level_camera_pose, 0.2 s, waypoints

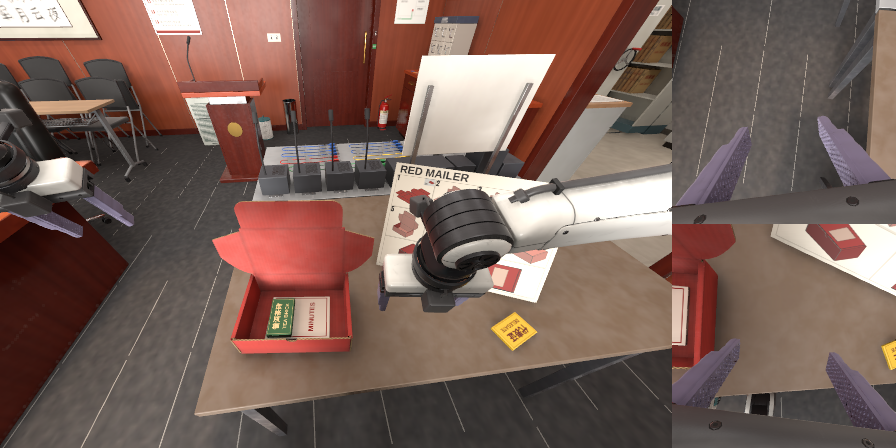R 146 396 216, 10 97 23, 99 -8 -6, 103. L -493 316 350, -15 91 38, 93 0 37, 80. Base. Head 3 42. Camera 547, 0 67 74, 100 0 0
R537599304510597523599492494103 L377579338485591538593500537080 B500500500 E500500

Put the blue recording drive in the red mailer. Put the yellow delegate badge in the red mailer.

R536599304510597523599491494103 B500500441 E497500
